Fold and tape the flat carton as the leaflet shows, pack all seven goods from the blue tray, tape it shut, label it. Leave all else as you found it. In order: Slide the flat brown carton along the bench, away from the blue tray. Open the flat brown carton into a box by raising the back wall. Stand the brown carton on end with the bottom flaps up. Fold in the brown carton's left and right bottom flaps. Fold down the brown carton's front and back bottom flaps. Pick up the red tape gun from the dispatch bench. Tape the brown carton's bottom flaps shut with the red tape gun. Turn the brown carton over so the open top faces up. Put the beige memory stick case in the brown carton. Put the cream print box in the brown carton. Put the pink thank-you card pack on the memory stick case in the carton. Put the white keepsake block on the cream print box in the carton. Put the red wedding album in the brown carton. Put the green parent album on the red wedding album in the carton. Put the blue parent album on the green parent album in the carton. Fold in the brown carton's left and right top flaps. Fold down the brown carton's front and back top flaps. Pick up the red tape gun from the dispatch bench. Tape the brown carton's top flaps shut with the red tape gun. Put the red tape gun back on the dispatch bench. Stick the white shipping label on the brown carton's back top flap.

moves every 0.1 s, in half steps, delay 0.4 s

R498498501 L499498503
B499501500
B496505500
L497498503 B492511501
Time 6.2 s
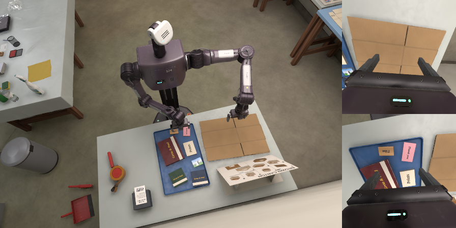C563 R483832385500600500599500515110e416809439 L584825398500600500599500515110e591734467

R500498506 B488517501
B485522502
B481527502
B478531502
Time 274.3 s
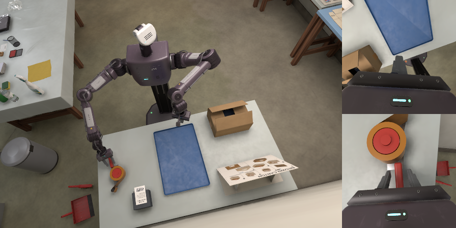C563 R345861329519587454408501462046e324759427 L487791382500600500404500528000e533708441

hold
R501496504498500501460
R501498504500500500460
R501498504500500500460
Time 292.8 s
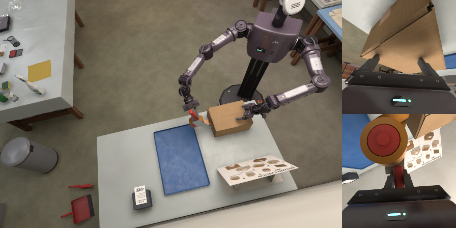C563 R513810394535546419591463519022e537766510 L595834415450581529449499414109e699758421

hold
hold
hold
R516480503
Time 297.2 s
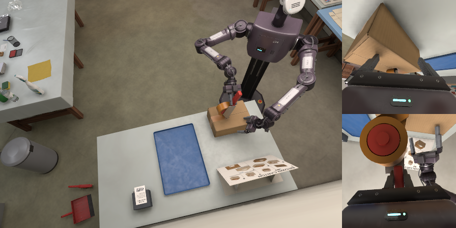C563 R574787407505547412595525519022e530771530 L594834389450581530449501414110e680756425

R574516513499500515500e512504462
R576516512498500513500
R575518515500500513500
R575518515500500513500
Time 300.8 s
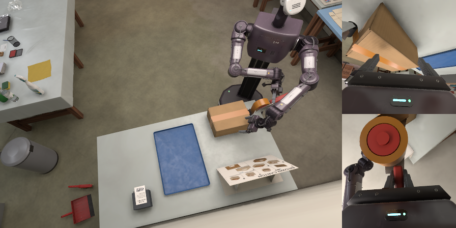C563 R655818422475525406549587510022e588789482 L595827387450582529449500414110e681753424

R494398502503500484500 L541446503
R495396504501500483500 L542446505e535468498
R495396504501500483500e513516508 L541444503e530466502
R492394503501500483500e513506502 L541444503
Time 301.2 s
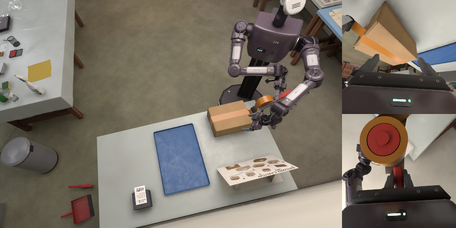C563 R657807423478529407557581512022e589792484 L599814386450582529449499414110e685746424

R492394503501500483500e516498497 L541448503
R492404503501500485500e518492492 L537452502
R495440504501500491500e510492492 L522470503
R499478504 L508488504
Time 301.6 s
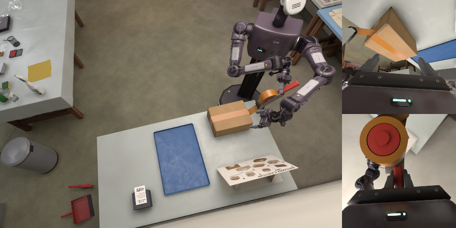C563 R656784423482535408568572514022e591799488 L608802385450582529449499414110e695739423

hold
L498500505
hold
hold
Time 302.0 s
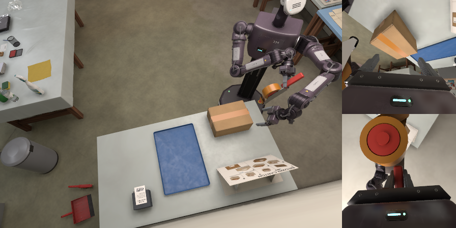C563 R655768423486539409575564516022e596799488 L615794385450582529449499414110e701733424

R498498505 L500498506
R495498504 L496498508
R495498504
hold
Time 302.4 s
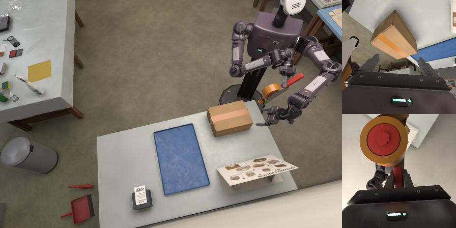C563 R655769422486538409575564515022e595799488 L614794385450582529449500414110e700733424

R498498505
hold
B500501499
B497508498
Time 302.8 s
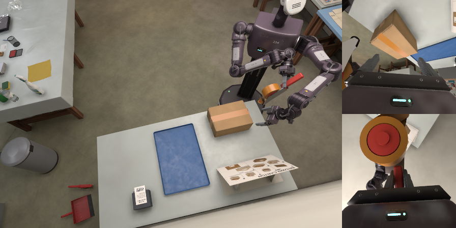C563 R654769422486538409575564515022e595799488 L614794385450582529449500414110e700733424

B491520496
B487531494
B486533494
B489525496
B495511498
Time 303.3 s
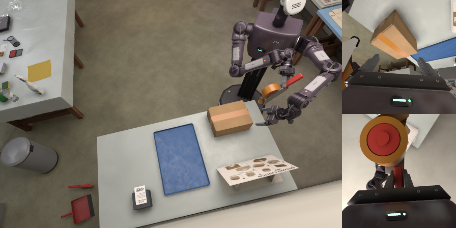C563 R654769422486538409575564515022e596799488 L614794385450582529449500414110e701733424

hold
hold
hold
hold
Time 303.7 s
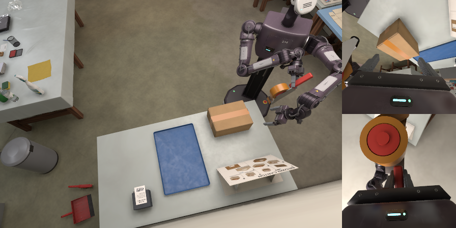C563 R669769421484538409575565514022e609799488 L628793385450581530448499415110e714733422

L520496502
hold
hold
hold
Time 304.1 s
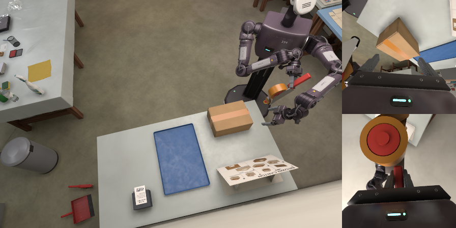C563 R664769421484538409576564514022e608799489 L623794386452582530447500415110e712733422

hold
R442496499 L461512509
R393494490500498500500 L428526512500498500500
R366496486499498498500 L410532516
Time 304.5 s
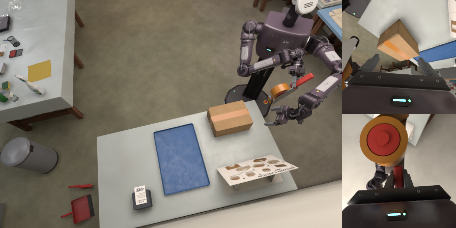C563 R668769421484538409575565514022e609799488 L627794385450581530448499415110e714733422

R363496488499500498500 L408532516
R374496490 L414532515
R389498491500500500500 L424534513500498500500
R413510494 L441542512
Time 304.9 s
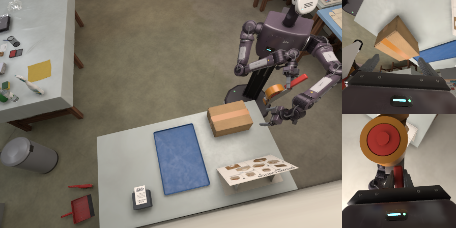C563 R656769420485539409575564515022e603803493 L619797386451582530448500415110e706735422

R439522495 L457552510498498501500
R470534500498502505500 L479562507
R494546502 L494570506
R508554504498500507500 L502576506
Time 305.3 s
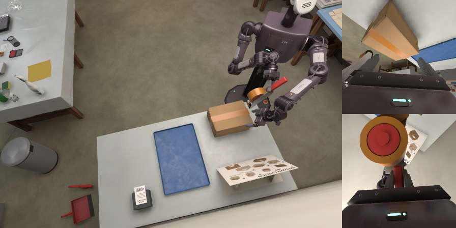C563 R627769416487539409577562516022e597813506 L599805388451582530448501414110e686741427

R512554504 L504574505
R510548505498500507500 L506564504
R510542505498500507500 L504552505
R506534504500500506500 L506534504
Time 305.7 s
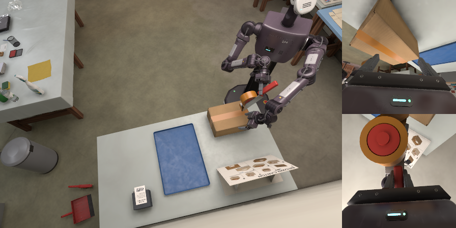C563 R619777415486538409576563515022e581811514 L592819389451582529449500414110e678749430

R508530504 L506518506
R508526504 L506514506
R503522501
R502514499
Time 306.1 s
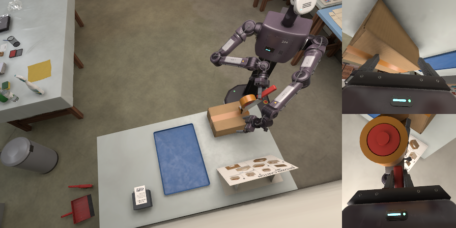C563 R621789416485537408574566514022e560791516 L592834389451582529449500414110e675758432

hold
L504514505
hold
hold
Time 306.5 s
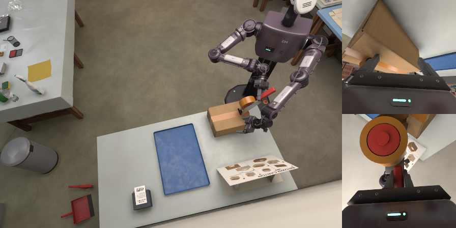C563 R622794416484536408572568514022e555780514 L592834389450581530449501414109e674760432

R523512505500500500500
R546516510500500506500
R556518510500500506500
R556516510500500506500
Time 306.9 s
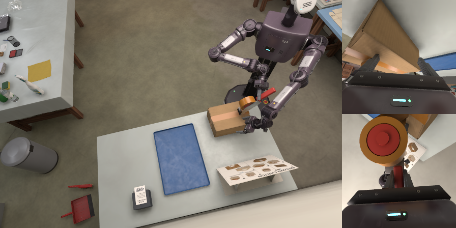C563 R621795416483536408571569514022e555778513 L592835389450581530449501414109e674760433

R556516510500498506500
R557516512500498506500
R560518513499500511500
R561522513498500518500
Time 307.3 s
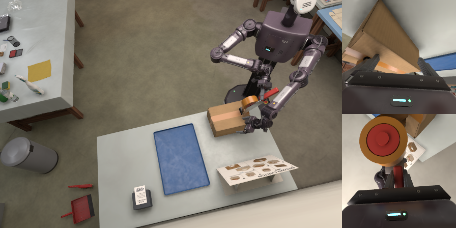C563 R628797418480533408566574512022e558772505 L592835389451581530449501414109e674760433

R559530512497498522500
R550540510497498522500
R539548510496500520500
R525552506498500518500
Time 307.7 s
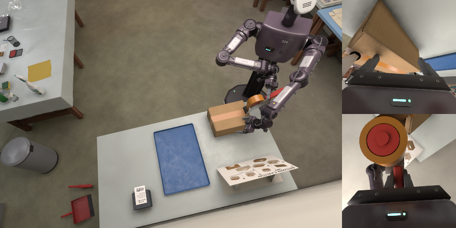C563 R640800420477529407558581511022e567770493 L592835389450581530450501414109e674760433

R504546501499500515500
R489542498499500509500 L504514505
R479538494503502501500
R474534492
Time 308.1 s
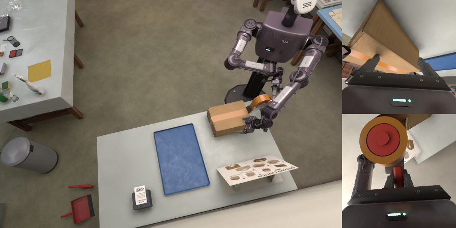C563 R651808422473520406542590508022e582767482 L592835389450581530450501414109e674760433

R471534491
R476532491
R478532493
R481532494
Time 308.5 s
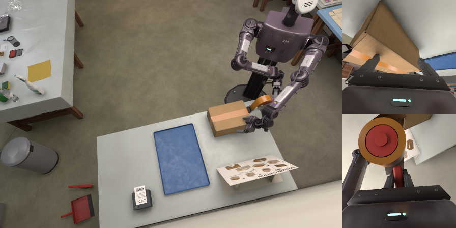C563 R655815423473514405530595505023e590766478 L593834390450581530450501413109e674760433

R477530493
R475530494
R477522495
hold
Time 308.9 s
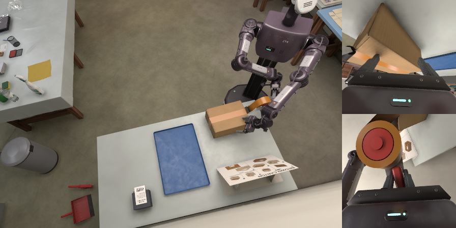C563 R654821423473514405530595506027e592767478 L592834390450581530450501413109e673760433

hold
hold
R480496496503504490500
R477486500503502490500
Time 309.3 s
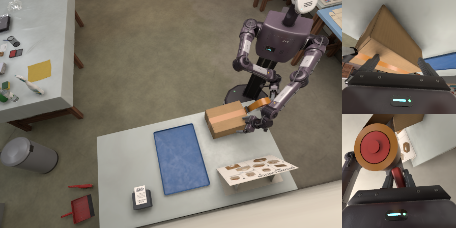C563 R653825423472514405529596506029e593767477 L592834390450581530450501413109e673761433

R477478501502500493500
R479476501502498495500
R484476501502498495500
R485476501501498496500
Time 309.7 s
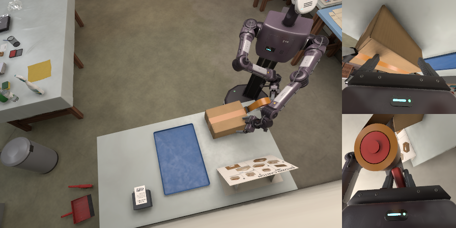C563 R653824423473515405530595506029e593767478 L592835390450581530450501413110e673760433

R487474500
R488474502
R488474502
R490470501501498497500
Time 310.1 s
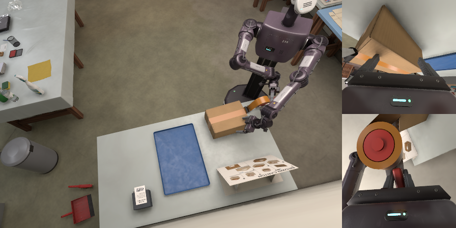C563 R650818424475515404531595507025e588764479 L592835390450581531450502414110e673760433

R497476503
R506482504
R516490509
R521496512
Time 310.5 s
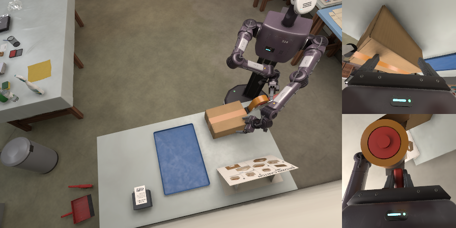C563 R648813424476517404533594508022e583762481 L592835390451581531449502414110e673760433

R515498507
R505498502
hold
hold
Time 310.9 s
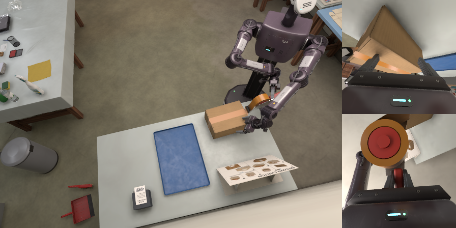C563 R650810425477517404533594509022e582762482 L592835390451581531449502414110e674760433

hold
hold
R503500497
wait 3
R496510499
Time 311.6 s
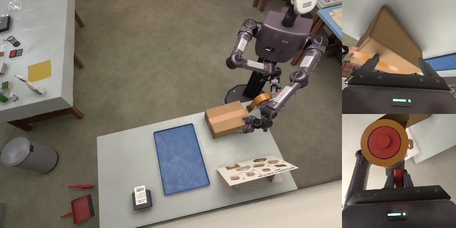C563 R651810426477517404533594509022e583763481 L592835390451581531449502414110e674760433

R489524499496498501500
R487526498
R486522496
R484516497
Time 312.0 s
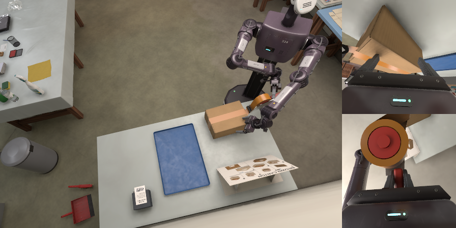C563 R651811425477517404533594509022e583763481 L592835390450581531449502414110e674760433

R482510498
R484510497499500504500
R488514496
R488516496
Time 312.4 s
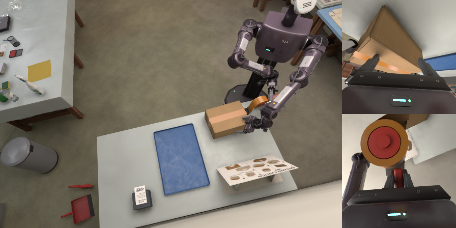C563 R648817425478516404534594508022e585760480 L592835390450581531449502414110e674760433

R489516498
R489516498
R489518498
R489516498
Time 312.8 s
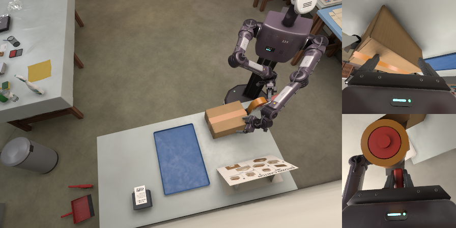C563 R647820424480518404536593510022e585758479 L592835390450581531450502414110e674760433

R490514497
R490508497
R489502498
hold
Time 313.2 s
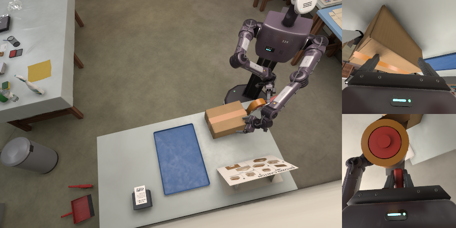C563 R647824424480518404536593510022e588759478 L592835390450581531450502414110e674760433

hold
R504486501499502504500 L508488499
R518472504499502498500 L514462497
R529460509501502491500 L516440499
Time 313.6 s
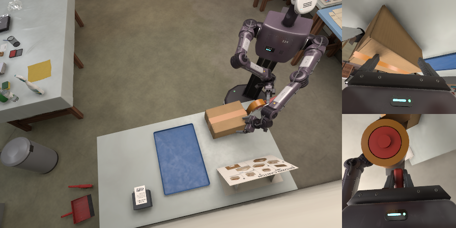C563 R647826424480518404536593510023e589759478 L592835390450581531450502414110e674760433

R525446512504500486500 L522432503
R511422509504500482500 L527430505
R497400503505500477500 L531432504500498500500
R487392500504500475500 L532436500
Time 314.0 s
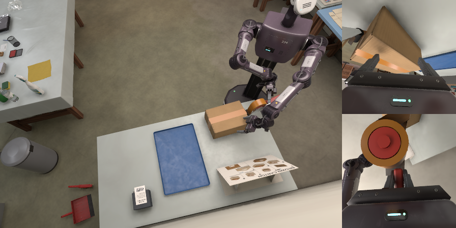C563 R649823424479519404538592510022e588761479 L593830388451582530449501414110e676757431

R487390498504500475500 L532436500
R491388499502500476500 L532436500
R491386499502500476500e516624554 L534434499500498500500
R491384499502500476500e559634543 L534434501
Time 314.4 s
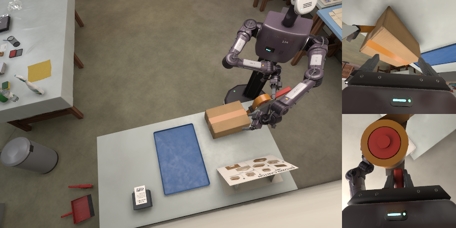C563 R651805425483527405553584515022e576765485 L599815388450582528450500413110e686748426

R487396498503500478500e584608524 L534440501
R491434499502502487500e557552506 L520464502
R496476501 L506488504
hold
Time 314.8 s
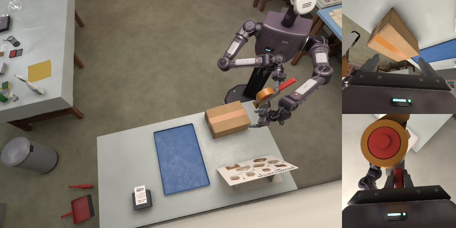C563 R648781424489535407568571518022e572789498 L606800386450582528451500413110e694740424

hold
R499496504
hold
L506498504
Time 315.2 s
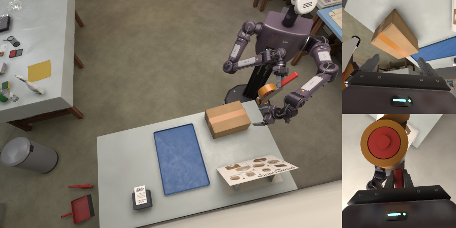C563 R647770424492537408574564519022e585803501 L609794386450582528451500413110e697735424

L508500504
L504500505
hold
hold
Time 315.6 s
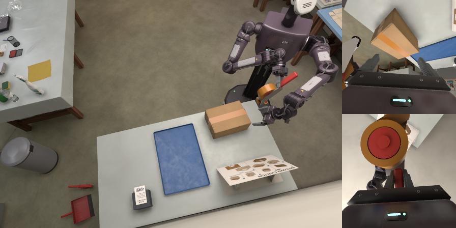C563 R646770424492537408574564519022e584803501 L609794386450582528451500413110e697735424

hold
B500500501
B500498502
B501494504
B502489506
B502484508
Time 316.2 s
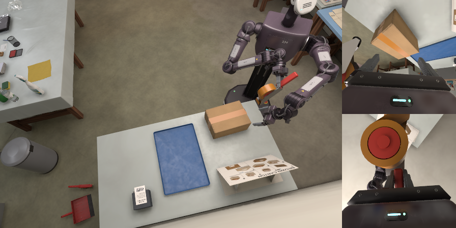C563 R646770424492537408574564519022e584803501 L610794386450582528451500413110e697735424

B503481510
B503477512
L502498506 B504473515
B505470517
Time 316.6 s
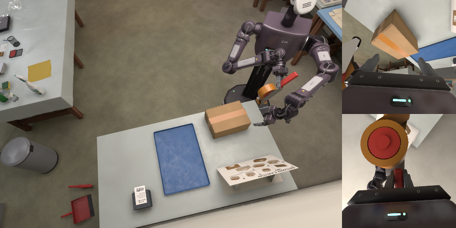C563 R646770424493537407574564520022e582803501 L610794385449582528452500412110e696735425

B506466519
B506463521
B506459523
B507456524
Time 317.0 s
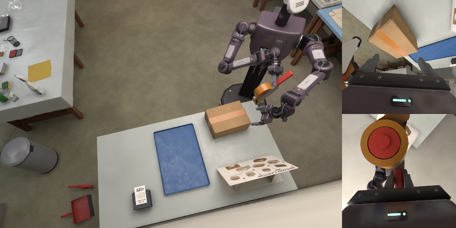C563 R640770427496537407573564523022e574803501 L605794387449582526455500411110e691735429

B508453526
B508450527
B509447529
B509445531
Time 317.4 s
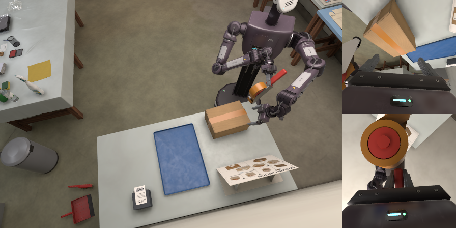C563 R632770430502537407572564527022e561803500 L599794388447582522461500408110e682735436

B510442532
B510439533
B511438535
B511436536
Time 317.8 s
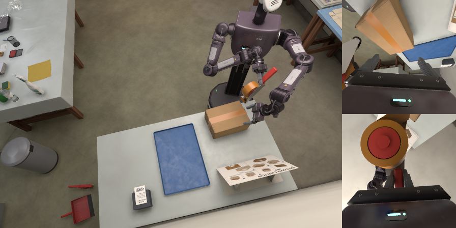C563 R619770433510537408569564533022e543803497 L591794389445582518469500405110e669735444

B511434537
B512433537
B512432538
B512431538
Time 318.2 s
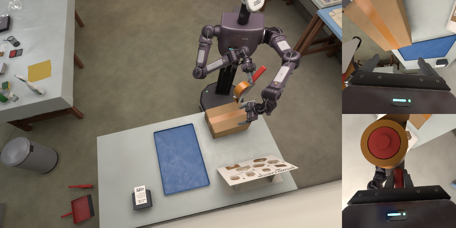C563 R604770436520537409565564540022e522803491 L581794389444582512479500402110e653735452

B512430539
B513430539
B513430539
B512430539
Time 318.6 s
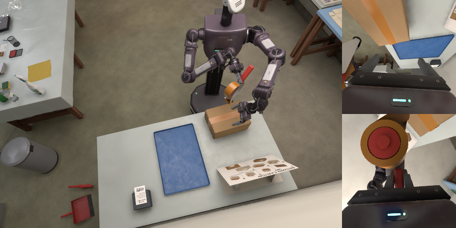C563 R587770438530537412560564548022e499803483 L569794388443582505490500400110e634735458

B512430539
B512430539
B512431538
B512432538
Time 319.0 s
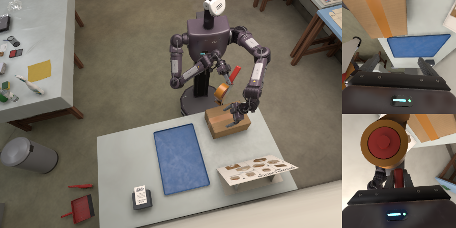C563 R569770437541537416554564555022e476803471 L558794385443582498503500400110e613735463

B512433538
B512434537
B511435536
B511438534
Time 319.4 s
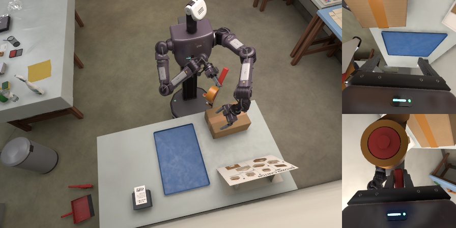C563 R552770434550537422547564561022e455803457 L546794381443582491515500401110e592735465

B510440533
B510442532
B509444531
B509447530
